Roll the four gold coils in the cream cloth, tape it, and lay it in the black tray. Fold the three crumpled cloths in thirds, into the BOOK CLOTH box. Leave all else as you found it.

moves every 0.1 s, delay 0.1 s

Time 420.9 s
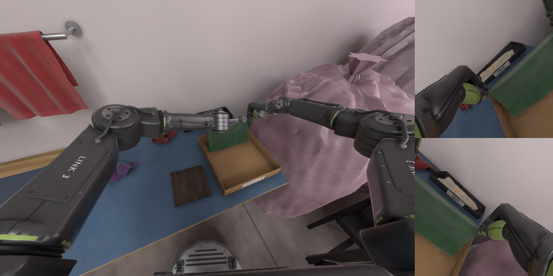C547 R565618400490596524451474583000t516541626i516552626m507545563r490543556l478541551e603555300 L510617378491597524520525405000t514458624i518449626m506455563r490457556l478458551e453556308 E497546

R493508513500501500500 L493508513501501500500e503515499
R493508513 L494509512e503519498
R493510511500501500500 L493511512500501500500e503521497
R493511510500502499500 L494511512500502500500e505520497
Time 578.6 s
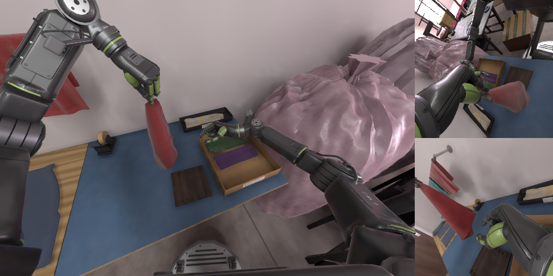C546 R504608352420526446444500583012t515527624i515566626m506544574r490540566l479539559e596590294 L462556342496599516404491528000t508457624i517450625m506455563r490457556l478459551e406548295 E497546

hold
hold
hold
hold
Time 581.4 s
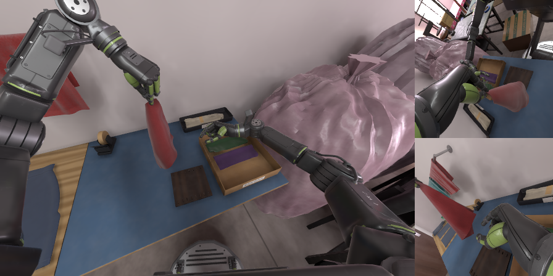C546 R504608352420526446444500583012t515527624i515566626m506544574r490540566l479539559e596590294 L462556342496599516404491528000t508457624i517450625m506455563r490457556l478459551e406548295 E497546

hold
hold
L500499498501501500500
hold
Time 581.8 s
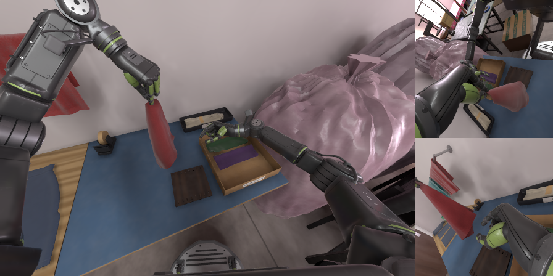C546 R504608352420526446444500583012t515527624i515566626m506544574r490540566l479539559e596590294 L462556342496599516404491528000t508457624i517450625m506455563r490457556l478459551e406548295 E497546

L501499498501503499500
L501499497501505499500
L501499496501506499500
L501499495502507498500
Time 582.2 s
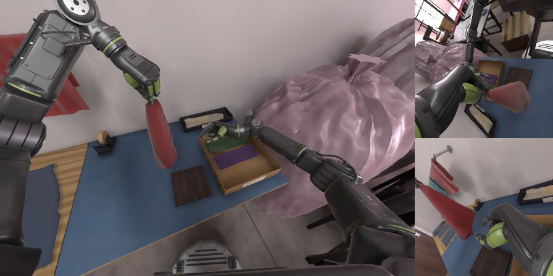C546 R504608352420526446444500583012t515527624i515566626m506544574r490540566l479539559e596590294 L462556341498598517406492533000t508457624i517450625m506455563r490457556l478459551e406548295 E497546

L501499494503508498500t508482494
L501499494502508498500e499500499
L501499494502508498500e498498498
L501499495502509498500i503517492e498496498
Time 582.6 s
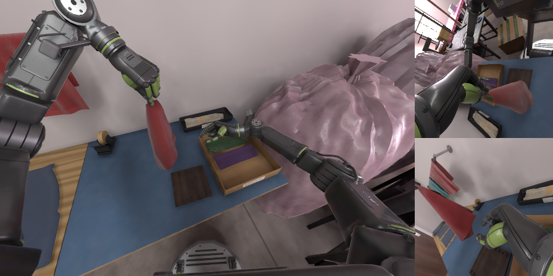C546 R504608352420526446444500583012t515527624i515566626m506544574r490540566l479539559e596590294 L463555340503598521410494543000t508456624i517450625m506455563r490457556l478459551e406548295 E497546

L501499495502509498500t509482494
L501499495503509497500
L501500495503509497500
L501499495502508498500i501507497
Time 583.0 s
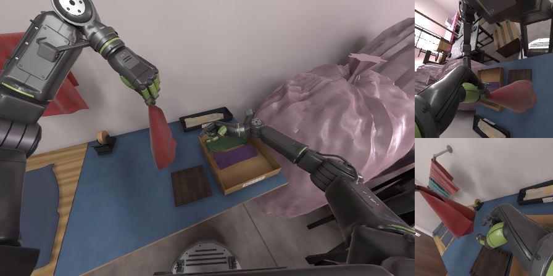C546 R504607352420526446444500583012t515527624i515566626m506544574r490540566l479539559e596590294 L463555338509597524417495555000t508450622i519461620m506454562r490457556l478459551e405548294 E497546

L502499494502508498500
L502499494502509498500e499497499
L501499495502509498500t509488496i502507496e498495498
L501499495503508498500e499498499
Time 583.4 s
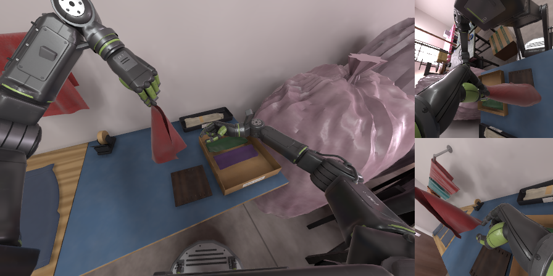C546 R504608352420526446444500583012t515527624i515566626m506544574r490540566l479539559e596590294 L464555336516596525424495565000t508449621i519461621m506454562r490457556l478459551e405549294 E497546

L501500495502508498500e501500501
L501499495502509498500i501506497
L501499495502509498500
L502500495502509498500e500500499
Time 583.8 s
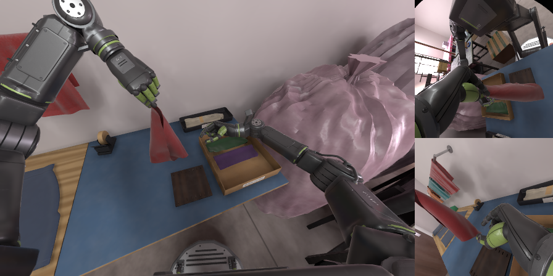C546 R504608352420526446444500583012t515527624i515566626m506544574r490540566l479539559e596590294 L464556335522594526433495574000t508449622i519462621m506454563r490457556l478459551e404548294 E497546

L502499495503508498500e499496499
L501498495502507498500e500496500
L501499495502506498500e499498499
L500500497501505499500
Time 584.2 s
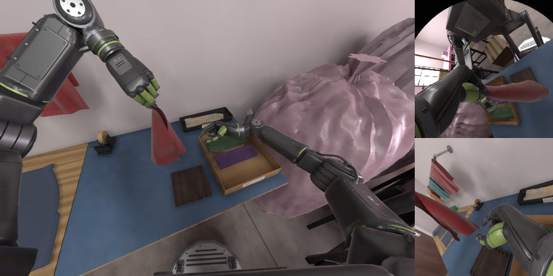C546 R504608352420526446444500583012t515527624i515566626m506544574r490540566l479539559e596590294 L465556333528593526442494581000t508449622i519461621m506454563r490457556l478459551e404547293 E497546

L500499498501504499500
L501499498
hold
hold
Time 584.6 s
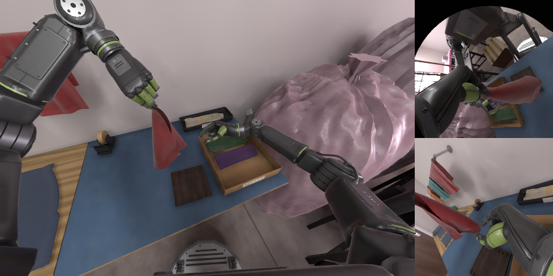C546 R504607352420526446444500583012t515527624i515566626m506544574r490540566l479539559e596590294 L465555333530592526446494584000t508449622i519461621m506454563r490457556l478459551e404547293 E497546

hold
hold
hold
hold
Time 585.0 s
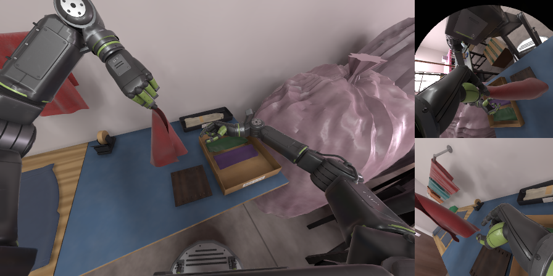C546 R504607352420526446444500583012t515527624i515566626m506544574r490540566l479539559e596590294 L465555333530592526446494584000t508449622i519461621m506454563r490457556l478459551e404547293 E497546

hold
hold
hold
hold
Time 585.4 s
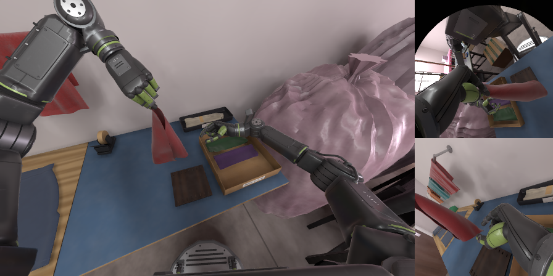C546 R504607352420526446444500583012t515527624i515566626m506544574r490540566l479539559e596590294 L465555333530592526446494584000t508449622i519461621m506454563r490457556l478459551e404547293 E497546

hold
hold
hold
hold
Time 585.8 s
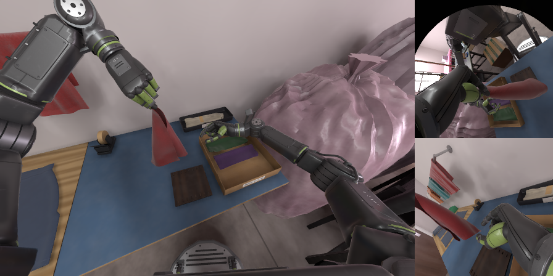C546 R504607352420526446444500583012t515527624i515566626m506544574r490540566l479539559e596590294 L465555333530592526446494584000t508449622i519461621m506454563r490457556l478459551e404547293 E497546

hold
hold
hold
hold
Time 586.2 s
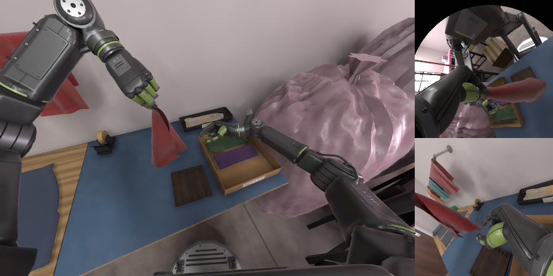C546 R504607352420526446444500583012t515527624i515566626m506544574r490540566l479539559e596590294 L465555333530592526446494584000t508449622i519461621m506454563r490457556l478459551e404547293 E497546

hold
hold
hold
hold
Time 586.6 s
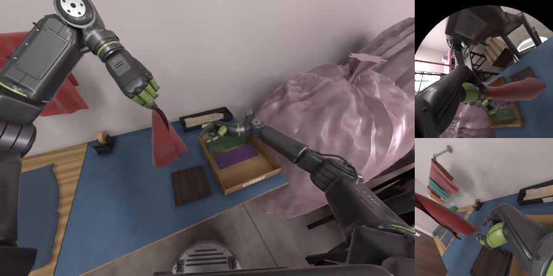C546 R504607352420526446444500583012t515527624i515566626m506544574r490540566l479539559e596590294 L465555333530592526446494584000t508449622i519461621m506454563r490457556l478459551e404547293 E497546

hold
hold
hold
hold
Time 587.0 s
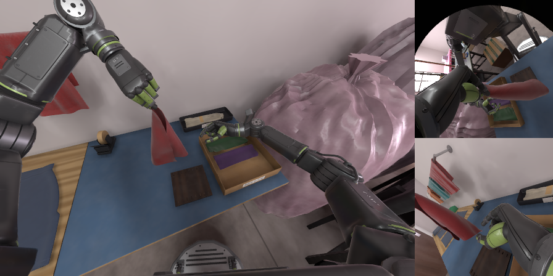C546 R504607352420526446444500583012t515527624i515566626m506544574r490540566l479539559e596590294 L465555333530592526446494584000t508449622i519461621m506454563r490457556l478459551e404547293 E497546

hold
hold
hold
hold
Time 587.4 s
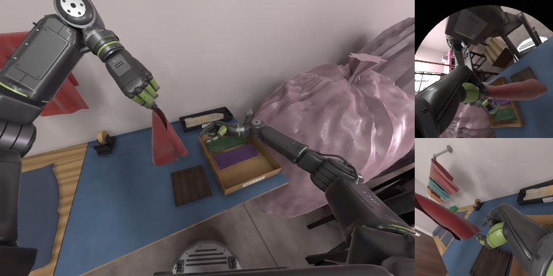C546 R504607352420526446444500583012t515527624i515566626m506544574r490540566l479539559e596590294 L465555333530592526446494584000t508449622i519461621m506454563r490457556l478459551e404547293 E497546

hold
hold
hold
hold
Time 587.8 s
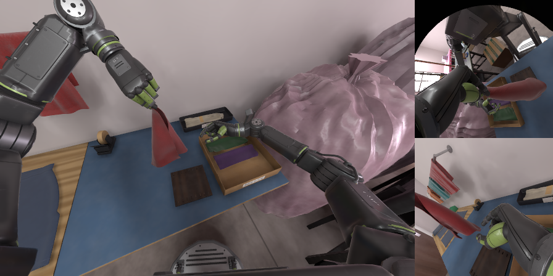C546 R504607352420526446444500583012t515527624i515566626m506544574r490540566l479539559e596590294 L465555333530592526446494584000t508449622i519461621m506454563r490457556l478459551e404547293 E497546

hold
hold
hold
hold
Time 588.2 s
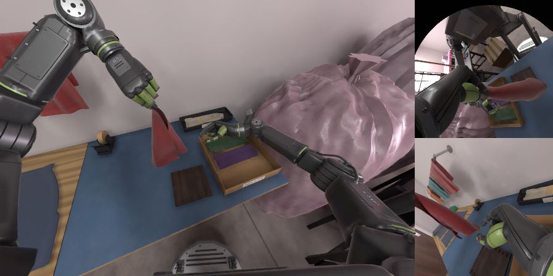C546 R504607352420526446444500583012t515527624i515566626m506544574r490540566l479539559e596590294 L465555333530592526446494584000t508449622i519461621m506454563r490457556l478459551e404547293 E497546

hold
hold
hold
hold
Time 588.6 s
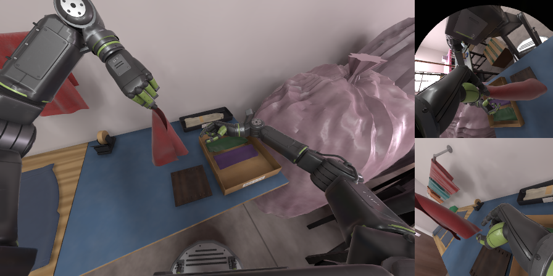C546 R504607352420526446444500583012t515527624i515566626m506544574r490540566l479539559e596590294 L465555333530592526446494584000t508449622i519461621m506454563r490457556l478459551e404547293 E497546

hold
hold
hold
hold
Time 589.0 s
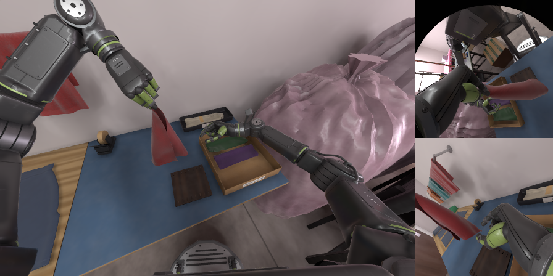C546 R504607352420526446444500583012t515527624i515566626m506544574r490540566l479539559e596590294 L465555333530592526446494584000t508449622i519461621m506454563r490457556l478459551e404547293 E497546

hold
hold
hold
hold
